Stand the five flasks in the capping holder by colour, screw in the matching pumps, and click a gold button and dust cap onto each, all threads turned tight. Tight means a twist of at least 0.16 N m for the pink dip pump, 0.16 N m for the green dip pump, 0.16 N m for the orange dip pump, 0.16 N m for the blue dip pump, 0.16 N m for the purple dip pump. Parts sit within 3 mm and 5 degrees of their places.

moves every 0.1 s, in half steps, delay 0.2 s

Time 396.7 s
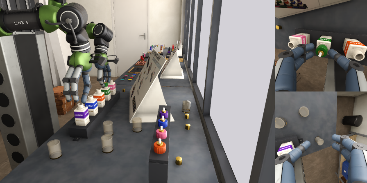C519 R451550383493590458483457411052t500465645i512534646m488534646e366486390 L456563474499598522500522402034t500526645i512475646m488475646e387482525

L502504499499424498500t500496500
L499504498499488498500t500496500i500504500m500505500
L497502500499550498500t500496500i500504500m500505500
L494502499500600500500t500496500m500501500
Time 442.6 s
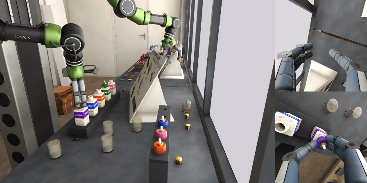C519 R443565410505598480527479406019t500483644i512517646m488519646e366484376 L559550559534594493406534501040t500529646i512472647m488472647e481472526

R500498497499570498500
R500500497499570498500
R500500497500570500500t500517494i500486495m500484494
R499500498500570500500t500519492i500484494m500482493
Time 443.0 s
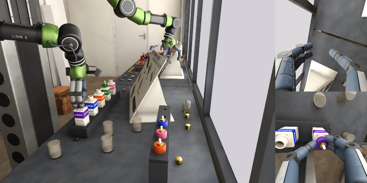C519 R443565410496598479483479404019t500482645i512517646m488519646e365483375 L559550559534594493406534501040t500529646i512472647m488472647e481472526

R499500498500570500500t500521491i500483493m500480492
R499500498499568498500t500522490i500483493m500479491
R499500498499556498500
R496500498499540498500
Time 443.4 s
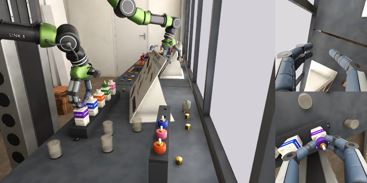C519 R444565410489598482451479416018t500483645i512516646m488519646e364483373 L559550559534594493406534501040t500529646i512472647m488472647e481472526

R497500500500484500500
hold
hold
hold
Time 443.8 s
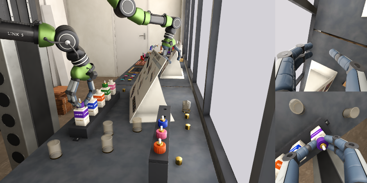C519 R444565410487598484441480422018t500483645i512515646m488520646e364483373 L559550559534594493406534501040t500529646i512472647m488472647e481472526

hold
Rt500511496i500492497m500489496
R496498498t500501500i500499500m500499500
Rt500499500i500501500m500501500
Rt500498500i500502500m500502500
Rt500497500i500503500m500503500
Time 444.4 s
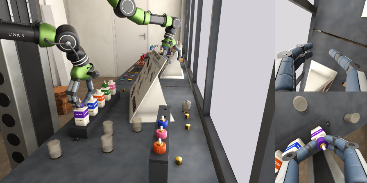C519 R444565410488598483446479419020t500482645i512516646m488521647e364483373 L559550559534594493406534501040t500529646i512472647m488472647e481472526

Rt500492500i500509500m500508500
R499500498t500490500i500511500m500508500
Rt500493500m500504500
Ri500504500
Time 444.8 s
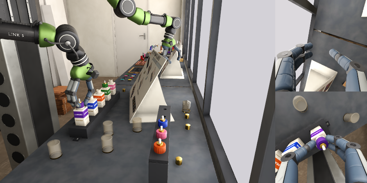C519 R444565410488598483446479419035t500474645i512524646m488528647e364483373 L559550559534594493406534501040t500529646i512472647m488472647e481472526

hold
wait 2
R505490494
R518474484500502500500
R544460466499504498500t500497501i500503501m500502500
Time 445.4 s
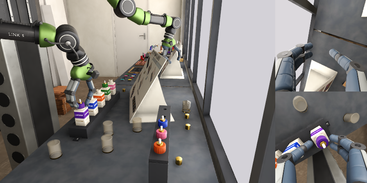C519 R444565410488598483446479419041t500471645i512528646m488529647e364483373 L559550559534594493406534501040t500529646i512472647m488472647e481472526

R575454443500506497500
R604456425500508497500i500502500
R622458412503508498500t500499500
R630462406505508496500
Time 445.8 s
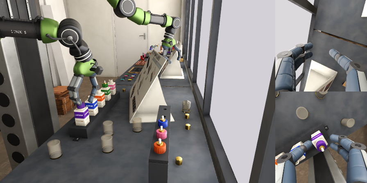C519 R452558404489598483444480420045t500469646i512531647m488530647e367486384 L559550559534594493406534501040t500529646i512472647m488472647e481472526

R632464402508510497500
R632466400509510496500
R631466398509512496500
R631472398509514496500
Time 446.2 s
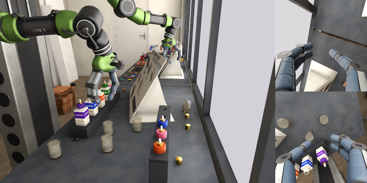C519 R477552387489599489438485423046t500468646i512531646m488530647e387492394 L559550559534594493406534501040t500529646i512472647m488472647e481472526

R629478399508516494500
R625494403505520494500
R615512407503522493500
R593530423500520493500
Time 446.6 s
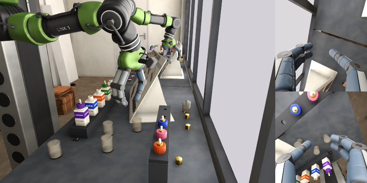C519 R497548372491599495432490427046t500468646i512531646m488530647e410494389 L559550559534594493406534501040t500529646i512472647m488472647e481472525

R562540446498516494500
R534538468498512494500
hold
R502510496
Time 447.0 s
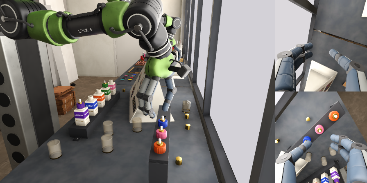C519 R512553360493600496424492435046t500468646i512531646m488530647e422492383 L559550559534594493406534501040t500529646i512472647m488472647e481472525

hold
hold
hold
hold
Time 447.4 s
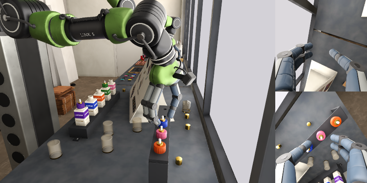C519 R513555359495600496423493437046t500468646i512531646m488530647e422492383 L559550559534594493406534501040t500529646i512472647m488472647e481472525

hold
R499500498
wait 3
R496522498500502500500
R495546496t500505500i500496500m500495500
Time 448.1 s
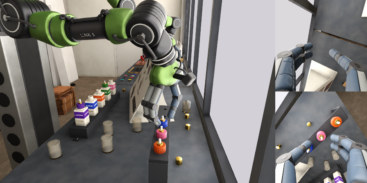C519 R513556359495600496423493437046t500468646i512531646m488530647e423492383 L559550559534594493406534501040t500529646i512472647m488472647e481472525

R495562496t500513500i500488500m500487500
R496558495t500513500
R496540498t500502499i500496500m500499499
Rt500505498i500496499m500495498
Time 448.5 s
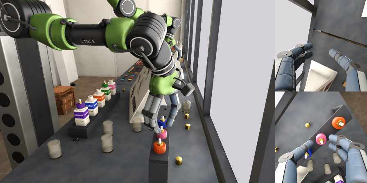C519 R513564359494600496422493437027t500478646i512522647m488521647e423492383 L559550559534594493406534501040t500529646i512472647m488472647e481472526

R497506500t500510497i500493498m500492498
Rt500515495i500489497m500487497
Ri500490497
hold
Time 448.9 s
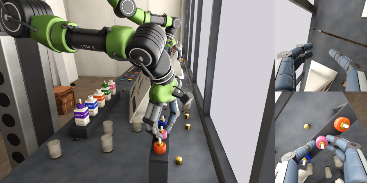C519 R513566359495600496422493437019t500482644i512519646m488518646e424492383 L559550559534594493406534501040t500529646i512472647m488472647e481472526

R499486498
R499460498
R499428498
R499402498
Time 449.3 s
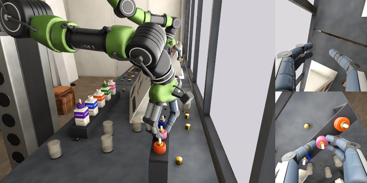C519 R513565359494600496423493437019t500482644i512519646m488518646e423492383 L559550559534594493406534501040t500529646i512472647m488472647e481472526

R497394500
R496402501
R489420515500496503500
R479442540499492506500
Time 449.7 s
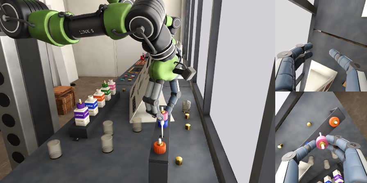C519 R513548359495600495422493437019t500482644i512519646m488518646e422492383 L559550559534594493406534501040t500529646i512472647m488472647e481472525

R465456575497486507500
R452464608496480508500
R443466633496474508500
R435468646495470511500
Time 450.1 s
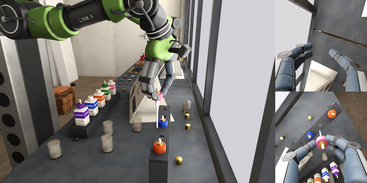C519 R508540369492599493427490432019t500482644i512519646m488518646e418493386 L559550559534594493406534501040t500529646i512472647m488472647e481472526

R433470650497468510500
R432472652497466510500
R434474654499464508500
R435474653500462507500
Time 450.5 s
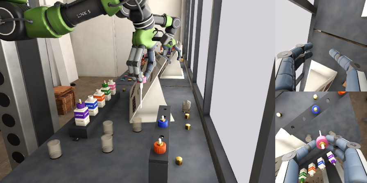C519 R498534394489599488441484421019t500482644i512519646m488518646e409494390 L559550559534594493406534501040t500529646i512472647m488472647e481472526

R434476654502458506500
R436476654502458503500
R436478657502456503500t500511496m500489496
R439480658504456502500
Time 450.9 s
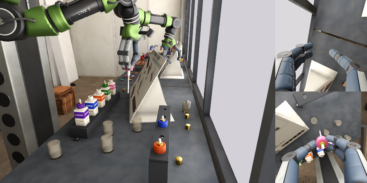C519 R486530423489598484464481409019t500482644i512519646m488518646e406494391 L559550559534594493406534501040t500529646i512472647m488472647e481472525

R439482658506454501500
R440484659507454500500
R440488659507456500500
R441492661509456499500
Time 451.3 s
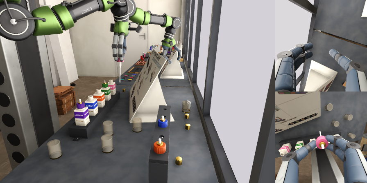C519 R478527446493598483486482403019t500482644i512519646m488518646e410494393 L559550559534594493406534501040t500529646i512472647m488472647e481472525

R441498661510456500500
R441506661512458499500
R442518653513460498500
R447530642512464496500
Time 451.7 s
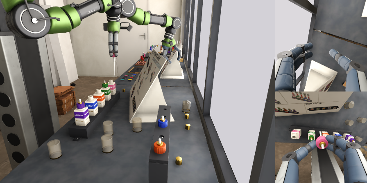C519 R468527473497599485511486402019t500482644i512519646m488518646e416493402 L559550559534594493406534501040t500529646i512472647m488472647e481472525

R454540614512470496500
R469546579510478497500
R481542546509484499500
hold
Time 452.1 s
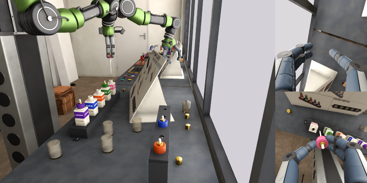C519 R461534495502600491530491405019t500482644i512519646m488518646e418491411 L559550559534594493406534501040t500529646i512472647m488472647e481472525

hold
hold
hold
R497520500
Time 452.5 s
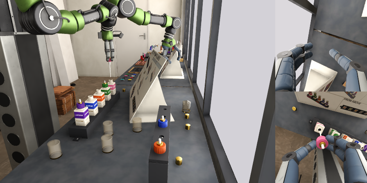C519 R460536496502600493533493406019t500482644i512519646m488518646e419491411 L559550559534594493406534501040t500529646i512472647m488472647e481472525

R497540500
R496566498
R496582498
R496592498
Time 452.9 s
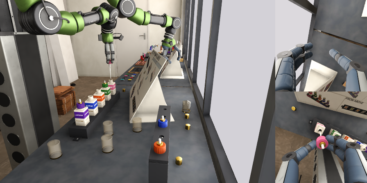C519 R460543497502600493533493406019t500482644i512519646m488518646e418491411 L559550559534594493406534501040t500529646i512472647m488472647e481472525

R499592498
R499576498
R499558498
R497534500
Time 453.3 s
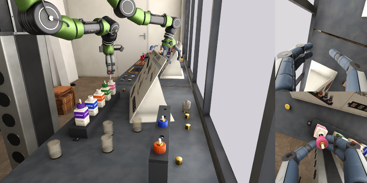C519 R460557497502600493533493406019t500482644i512519646m488518646e419491411 L559550559534594493406534501040t500529646i512472647m488472647e481472525

hold
hold
hold
R498498497
